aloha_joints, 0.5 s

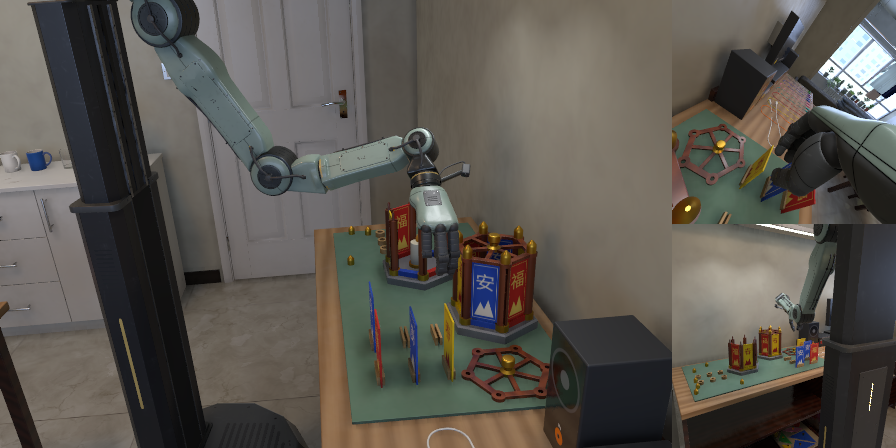R joints 6 26 79 -41 -93 71, 661 -201 241, 1 -9 -100, 11 -99 9, 20, tips 19 37 148, 31 76 150, 8 76 150, -14 48 80. Torso joints 803. Base. Camera 549 -1252 774, -9 92 -38, 99 7 -7
[0.111, 0.445, 1.386, -0.717, -1.618, 1.240, 0.17, 0.019, 0.037, 0.148, 0.031, 0.076, 0.150, 0.008, 0.076, 0.150, -0.014, 0.048, 0.080, 0.803, 0.000, 0.000, 0.000]

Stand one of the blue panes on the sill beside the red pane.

[0.113, 0.444, 1.389, -0.715, -1.617, 1.238, 0.17, 0.019, 0.037, 0.148, 0.031, 0.075, 0.150, 0.008, 0.076, 0.150, -0.014, 0.048, 0.079, 0.803, 0.000, 0.000, 0.110]
